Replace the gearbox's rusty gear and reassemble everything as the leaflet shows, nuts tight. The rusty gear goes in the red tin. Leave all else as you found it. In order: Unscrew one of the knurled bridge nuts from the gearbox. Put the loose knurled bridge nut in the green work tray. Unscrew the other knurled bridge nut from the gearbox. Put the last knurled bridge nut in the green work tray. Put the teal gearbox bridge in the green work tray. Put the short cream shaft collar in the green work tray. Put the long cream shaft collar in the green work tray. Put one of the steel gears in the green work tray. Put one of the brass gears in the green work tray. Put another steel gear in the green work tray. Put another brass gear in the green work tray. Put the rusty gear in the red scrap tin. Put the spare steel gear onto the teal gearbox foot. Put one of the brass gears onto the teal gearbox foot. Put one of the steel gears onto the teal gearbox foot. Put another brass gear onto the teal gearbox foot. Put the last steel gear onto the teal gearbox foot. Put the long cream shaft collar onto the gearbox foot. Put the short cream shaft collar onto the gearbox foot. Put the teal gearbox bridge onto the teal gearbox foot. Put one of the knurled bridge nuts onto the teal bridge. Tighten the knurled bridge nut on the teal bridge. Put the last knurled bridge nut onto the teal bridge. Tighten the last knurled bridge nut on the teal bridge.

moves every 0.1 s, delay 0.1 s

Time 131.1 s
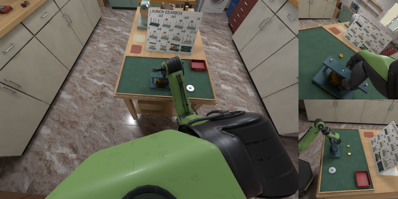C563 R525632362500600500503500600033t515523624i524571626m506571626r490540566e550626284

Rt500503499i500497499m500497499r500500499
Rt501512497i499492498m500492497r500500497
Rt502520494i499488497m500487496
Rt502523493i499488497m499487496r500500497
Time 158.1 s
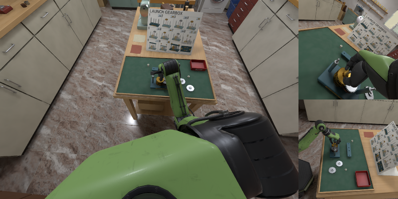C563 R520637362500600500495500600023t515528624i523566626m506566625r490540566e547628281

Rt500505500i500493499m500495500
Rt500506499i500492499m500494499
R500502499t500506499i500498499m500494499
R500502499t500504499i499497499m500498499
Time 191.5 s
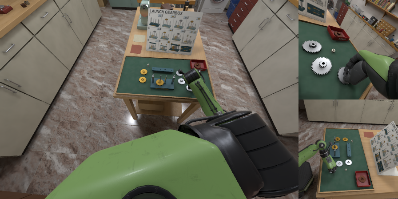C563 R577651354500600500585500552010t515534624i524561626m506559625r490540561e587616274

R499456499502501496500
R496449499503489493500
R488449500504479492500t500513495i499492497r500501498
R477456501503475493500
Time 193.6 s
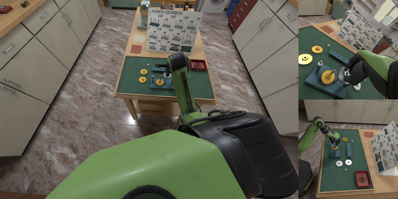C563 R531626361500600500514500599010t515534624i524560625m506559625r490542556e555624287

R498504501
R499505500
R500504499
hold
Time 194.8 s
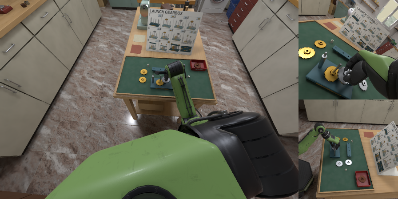C563 R530639362500600500510500600010t515534624i524560625m506558625r490543555e556627281

R500513500500499500500t501510497i499494498m500496498
R499505500t500503499i499498499m500498499
Rt500499500i500501500m500501500
Rt500498500i500502500m500502500
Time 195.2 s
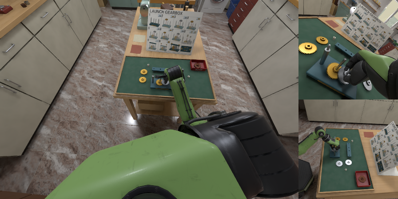C563 R530645362500600500508500600012t516533624i524561625m506559625r490543555e556628277

Rt500497500i500503500m500503500
R500500500t500496500i500504500m500504500
hold
R500499500
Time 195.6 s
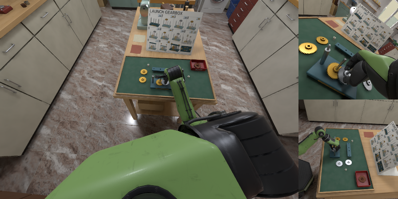C563 R530645362500600500508500600019t515530624i525565625m506563625r490543555e556628277

R500495500
R500489500500501500500t500498500i500501500m500503500r500499502
R500480500500502500500r500499505
R500472500500502500500i499501500r500499506
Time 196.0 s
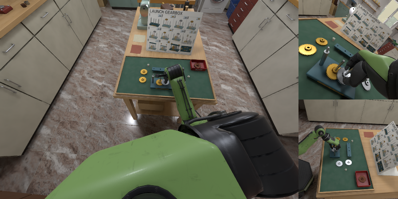C563 R530642362500600500509500600023t515528624i525566625m506566625r490542557e556628278

R500464500500503500500m500501500r500499505
R498461502r500499505
R489468508500497500500r500499504
R478479516500491500500
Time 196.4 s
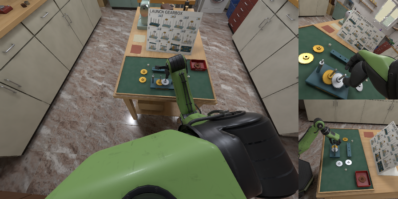C563 R529627362500600500512500599025t515527624i524567625m506567625r490541564e554625286

R465490527499485500500
R454497535500481500500
R448501539500481500500
R447501539500482500500
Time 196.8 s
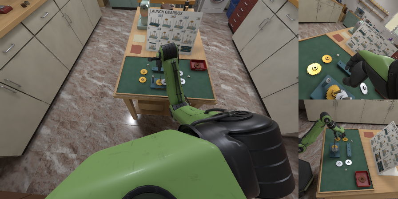C563 R513623374500600500490500599025t515527624i524567625m506567625r490541565e541621296

R448502539501484500500
R451507536501486500500
R464524526501490500500
R478539515501495501500
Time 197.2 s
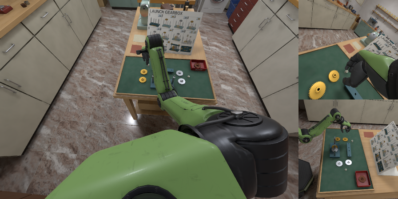C563 R493625389501600499468501595025t515527624i524567625m506567625r490541565e525612306

R491542506
R498533501
R500519499501500500500
hold
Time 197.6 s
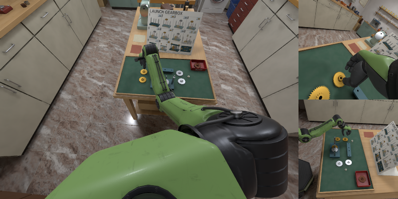C563 R489640392500600499465501594025t515527624i524567625m506567625r490541565e522612304

R500501500
hold
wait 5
R500500501
hold
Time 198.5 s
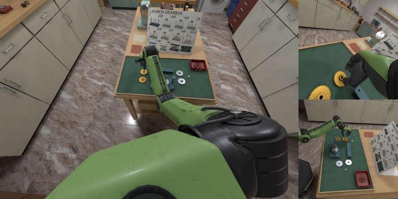C563 R489641392500600500465500594025t515527624i524567625m506567625r490541565e523613304

hold
hold
R500508500t500502500i500499500m500499500
R501517501500501500500t500506499i500497499m500497499r500500499
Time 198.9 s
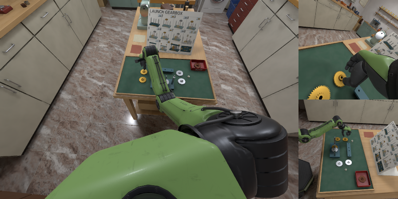C563 R489641392500600500465500594025t515527624i524567625m506567625r490541565e523613304

R501523500t500501500i500499500m500499500r500500501
R500521500t500506499i500497500m500497499r500500499
R500517500t500497501i500501501m500501501r500500501
R500510500t500501500i500497500m500497500
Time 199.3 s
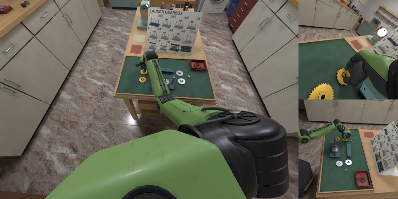C563 R489650392500600500466500594018t515532623i524564625m506564625r490541565e523614302

R500505500t500502501i500495500m500496501
Rm500495500
Rt500504500i500495500m500495500
Rt500499500i500499500m500494500
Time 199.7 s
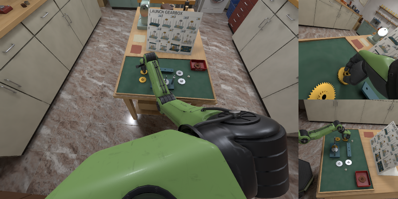C563 R489652392500600500466500594014t515532625i524561626m506561626r490541566e524614302

Rt500504499i499498499m500498499
Rt501511497i499496498m500497498r500500498
Rt501515495i499494498m500496497r500500497
Rt501511497i499495499m500496498r500500497
Rr500500497
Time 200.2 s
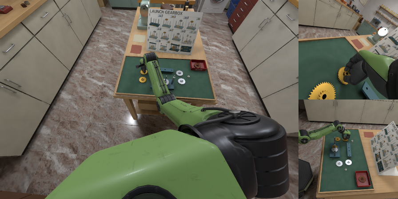C563 R489652392500600500466500594011t515534624i524560625m506559625r490541564e524614302

Ri499494498r500500497
Rr500500497
R500497500
R500491500t501511497r500501497
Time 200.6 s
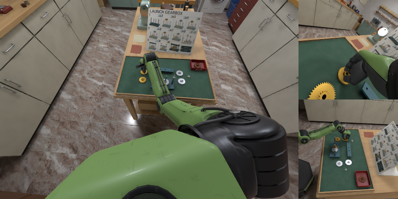C563 R489652392500600500466500594011t515533624i524560625m506559625r490541560e524614302

R500477500
R500463500t501512496i499494498m500495498r500501497
R500449500t501513496i499493498
R502444498t502514495m499494497r499501499
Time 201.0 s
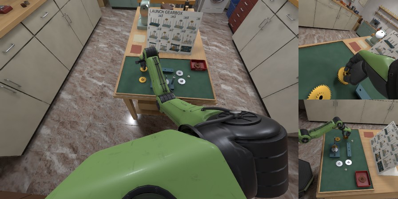C563 R489641392500600500466500594011t515534624i524560625m507559625r490542557e523613303

R512449488500502500500i498492497
R525462475500506500500
R539479461499510500500t501513496i498491497
R548493452499513500500
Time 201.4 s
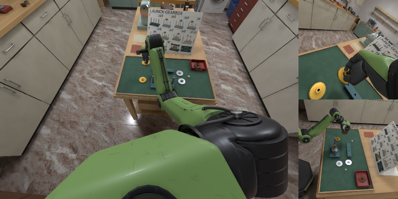C563 R497622385499600501471499596010t516534624i524560625m505559625r489543556e525612305

R551500449499516500500
R548502453499516500500
R535508466499512499500
R520514481499507499500
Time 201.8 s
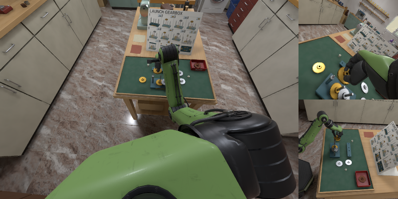C563 R516622366499600501493499600010t515534624i524560625m505559625r489543556e539622294

R509512492
hold
hold
hold
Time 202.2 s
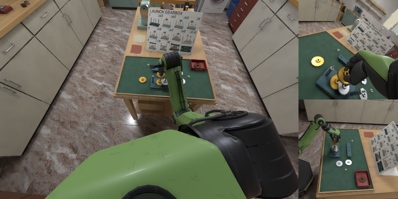C563 R520625363500600500497500600010t515534624i524560625m505559625r489543556e545625288

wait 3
R500501499
R501502499
R501504499
R500505499
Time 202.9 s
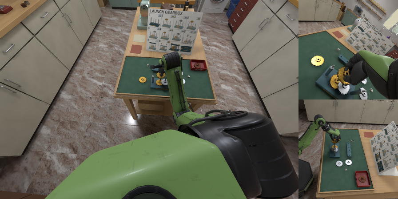C563 R520626362500600500497500600010t515534624i524560625m505559625r489543556e546625288

R500504499
hold
R500500500
hold
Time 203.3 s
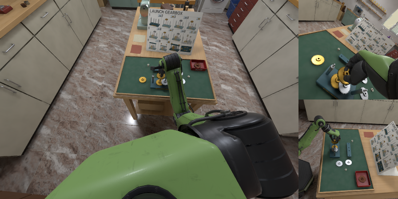C563 R520628362500600500497500600010t515534624i524560625m505559625r489543556e546626286

R500501500i498490496m501495498
R500511500
R500523500
R500530499500499500500
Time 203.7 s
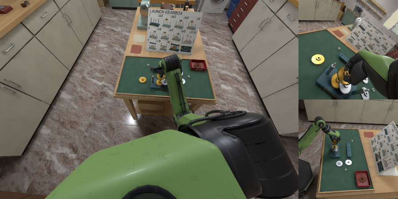C563 R521631362500600500496500600010t515534624i524559625m507559625r489543556e546626286

R499529499501498500500
R499521500
R499512499t502510497i498493498m500496499
R499504500t501503499i499498499m500499499
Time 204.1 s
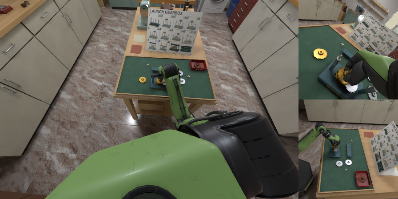C563 R520642362500600500494500600010t515534624i525559625m507559625r489543556e548628279

Rt500499500i500501500m500501500
Rt500498500i500502500m500502500
Rt500497500i500503500m500503500
Rt500497500i500504500m500504500
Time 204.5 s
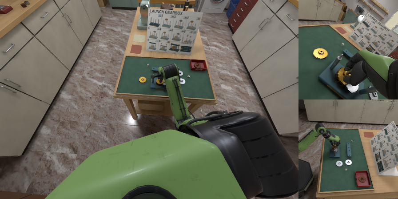C563 R520642363500600500494500600015t515531624i524562625m507561625r489543556e548629278

hold
Rm500503500r500499504
R500495499t500499500r500499505
R500490499t500497500i499502500m500503500r501499505
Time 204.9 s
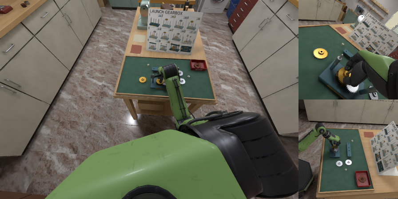C563 R520642362500600500494500600021t515529624i525565625m507565625r489542559e548629278

R500483500500501500500r501499505
R500476500r500499504
R500469501500502500500r500499503
R502465502500503500500
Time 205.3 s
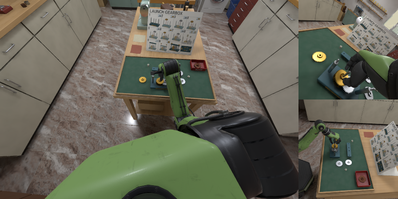C563 R520634362500600501496499600026t515526624i524567625m507567625r490541565e547627282

R511471507499507500500r500500501
R522480514499512500500
R536491523500518500500
R547497531500523500500
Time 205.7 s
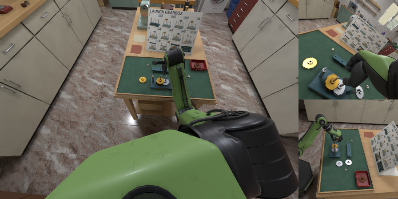C563 R527623367500600500509500600026t515526624i524567625m507567625r490540566e549623291

R553501534500525500500
R554501534500524500500
R554503534500522499500
R551507532501518499500
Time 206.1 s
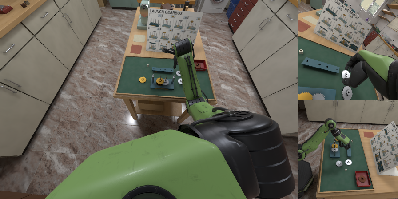C563 R548623381499600499543501590026t515526624i524567625m507567625r490540566e561615300

R537524522501511499500
R522539512
R509541504501499500500
R503532500501497500500
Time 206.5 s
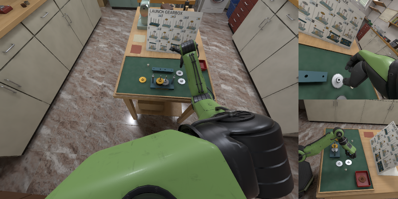C563 R561635390500600499555501584026t515526624i524567625m507568625r490540566e567611303

R500517499
R500506499
hold
hold
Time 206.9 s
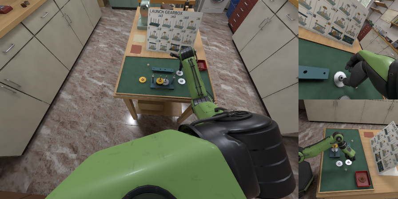C563 R561641390500600500553500585026t515526624i524567625m507568625r490540566e567614299

hold
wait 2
R499509500500499500500t500502500i500499500m500499500
R499518499500498500500t501507498i500497499m499497499r500500499
R499522499499497500500t500502500i500499500m500499500r501500500
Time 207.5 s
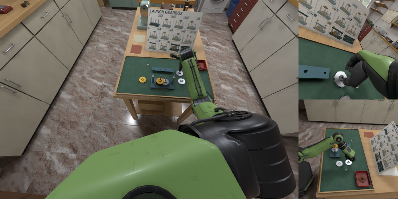C563 R561643390500600500552500586024t515527624i524567625m507567625r490540566e567614299

R500521500500497500500t501506499i500497500m500497500r500500499
R500516500500498500500t501509498i499495499m500496499r500500497
R500511499500498500500t500499500i500499500m500499500r500500501
R500505500t500502500i500499500m500498500r499500500
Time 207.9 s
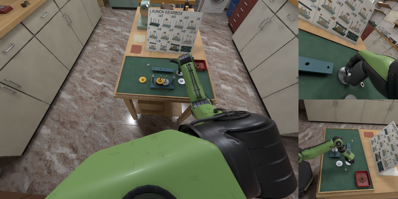C563 R561651389500600500549500587012t516535623i523562624m506563624r490540564e567616297

R500503500500500500500r500500499
Rt500505499i500498499m500497499r500500497
R500500500t500506499i500497500m500497499r500500497
Rt500504499i500498500r500500497
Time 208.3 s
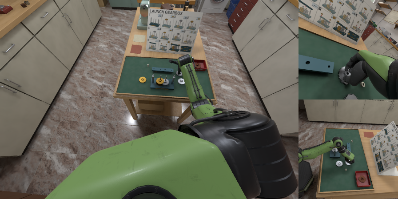C563 R561652390500600500548500588013t516534623i523562624m506563625r490540563e566616296

Rr500500497
Rt500505498r500501497
Rt500507498i499497499m500497499r500501497
hold
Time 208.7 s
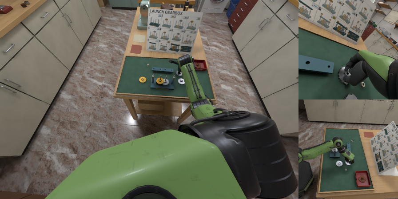C563 R561652389500600500548500588013t516534623i524561625m506562625r490541559e567616296

Rm500496499r500501498
Ri500497499
R500497500t500507498r500501499
R500491500500501500500
R500477501500503500500t501508498m499495498
R499463501500504500500t501509498i499496499
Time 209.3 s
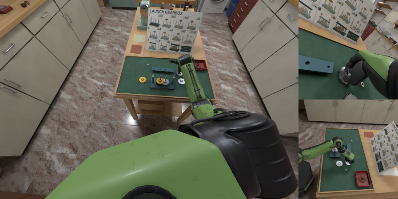C563 R561651389500600500549500587012t515534623i524561625m507562625r490543556e567616296

R499450500500505500500m500494498
R497445498500505500500t501510497i499495499
R487450489500500500500t501511496m500493497
R473461477500494500500t501512496i499494498
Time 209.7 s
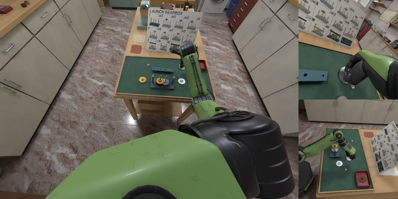C563 R561632389500600500555500584011t516535624i523561625m506562625r490543556e567612302

R459479464499487500500m500492497
R449493456499481500500
R446501454499477500500t500503499i500498500m500498500
R449503457499476500500t498492504i501503502m500502503r500498510
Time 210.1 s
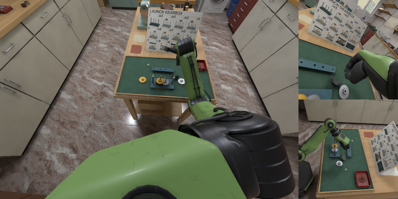C563 R546621376500600500540499592000t517545620i523556623m506555622r490543556e563616299

R462509469499481500500t499493504i501501502m500500503
R477515482499488500500t499497503i501499501m500498502
R489513493t500503501i500496500m500495500r500500502
R495506498500498501500t500505500i500495500
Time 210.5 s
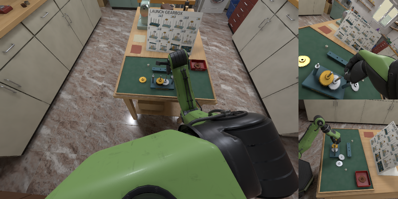C563 R531624362501600500515500599002t515538624i524557625m506555626r490541566e555623289

Ri500495500m500497500
Rt500505498i500499499m500498499
Rt501510496i499497498m500495497r500500498
R502496503498499498500t500506498i499501500m500499499
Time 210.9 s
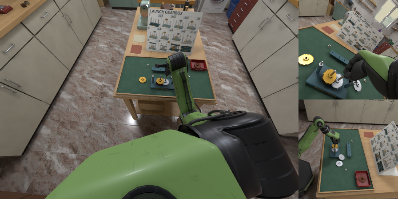C563 R530626362500600500513500599000t515542625i524552625m506552626r490540566e554624287

R506489508495497495500t500488502i502514502m500514502r500500499
R514488517493498492500t499468501i502525501m502530501r500500501
R524494529493500491500t500463500i500530500m500532500r500500502
R530503534493501491500i498522499m499522499
